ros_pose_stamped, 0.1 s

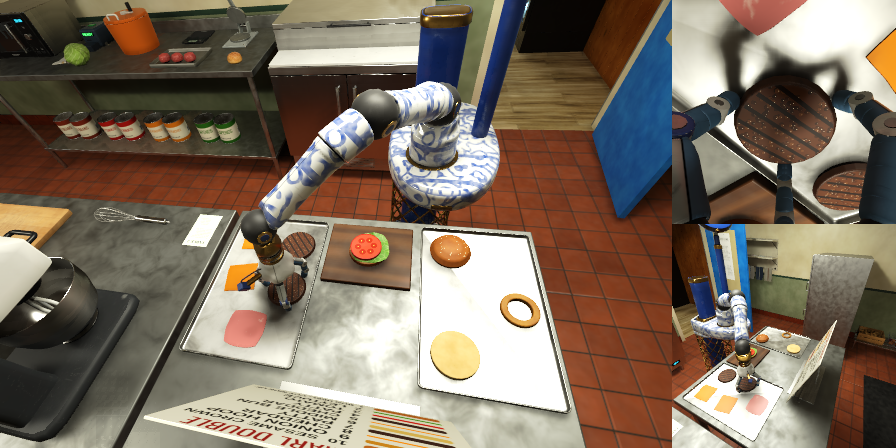R 536 -360 18, 1 0 -100, -92 -38 -1, 100, tips 0 -56 147, 51 30 146, -52 31 146. Base. Camera 912 -71 755, -62 -20 -75, -19 98 -10
pose: {position: {x: 0.5365, y: -0.3601, z: 0.0181}, orientation: {x: -0.832, y: 0.555, z: -0.003, w: 0.003}}
gripper: {position: 0.1003}
thumb: {thumb_x: 0.0000, thumb_y: -0.0556, thumb_z: 0.1466}
index: {index_x: 0.0506, index_y: 0.0301, index_z: 0.1461}
middle: {middle_x: -0.0516, middle_y: 0.0306, middle_z: 0.1460}
base: {forward: 0.0000, left: 0.0000, turn_left: 0.000}

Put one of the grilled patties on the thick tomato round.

pose: {position: {x: 0.5370, y: -0.3594, z: 0.0159}, orientation: {x: -0.832, y: 0.555, z: -0.005, w: 0.006}}
gripper: {position: 0.0853}
thumb: {thumb_x: 0.0000, thumb_y: -0.0527, thumb_z: 0.1470}
index: {index_x: 0.0408, index_y: 0.0239, index_z: 0.1462}
middle: {middle_x: -0.0421, middle_y: 0.0240, middle_z: 0.1465}
base: {forward: 0.0000, left: -0.0001, turn_left: 0.000}
